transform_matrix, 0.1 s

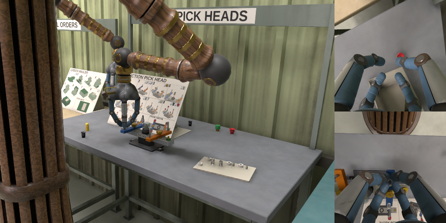R 359 -4 105, 0 0 -100, 69 73 0, 9, tips 0 -15 179, 14 0 179, 0 14 179, -14 0 179. L 686 396 139, 0 0 -100, 93 36 0, 42, tips 0 31 179, 31 0 178, 0 -30 179, -30 0 179. Base. Camera -524 -940 507, 76 60 -26, 63 -78 3
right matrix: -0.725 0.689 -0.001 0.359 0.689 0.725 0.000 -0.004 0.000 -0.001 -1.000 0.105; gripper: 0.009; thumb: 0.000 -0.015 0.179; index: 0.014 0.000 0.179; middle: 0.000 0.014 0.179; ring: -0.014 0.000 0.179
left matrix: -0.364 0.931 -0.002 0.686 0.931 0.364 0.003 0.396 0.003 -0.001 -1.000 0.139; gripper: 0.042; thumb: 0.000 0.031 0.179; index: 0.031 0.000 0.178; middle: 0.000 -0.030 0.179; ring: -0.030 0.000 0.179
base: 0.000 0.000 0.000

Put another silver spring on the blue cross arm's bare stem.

right matrix: -0.725 0.688 0.000 0.359 0.688 0.725 0.001 -0.004 0.001 0.000 -1.000 0.099; gripper: 0.000; thumb: 0.000 -0.011 0.176; index: 0.008 -0.001 0.176; middle: 0.000 0.009 0.177; ring: -0.007 0.000 0.176
left matrix: -0.364 0.931 -0.002 0.686 0.931 0.364 0.004 0.396 0.005 -0.001 -1.000 0.139; thumb: 0.000 0.032 0.179; index: 0.031 -0.001 0.179; middle: -0.001 -0.031 0.179
